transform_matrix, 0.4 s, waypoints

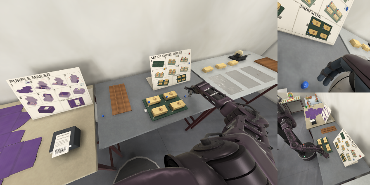R 445 -584 62, 0 0 -100, 71 -70 0, 24, tips 12 21 104, 20 57 105, 5 58 105, -8 33 55, -18 33 50. Base. Camera 123 -30 645, 62 -22 -75, -33 -94 0
matrix: 0.703 0.711 0.004 0.445 0.711 -0.703 -0.003 -0.584 0.001 0.004 -1.000 0.062; gripper: 0.024; thumb: 0.012 0.021 0.104; index: 0.020 0.057 0.105; middle: 0.005 0.058 0.105; ring: -0.008 0.033 0.055; little: -0.018 0.033 0.050
base: 0.000 0.000 0.000

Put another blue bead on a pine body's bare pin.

matrix: 0.703 0.712 0.004 0.467 0.712 -0.703 -0.002 -0.584 0.001 0.004 -1.000 0.024
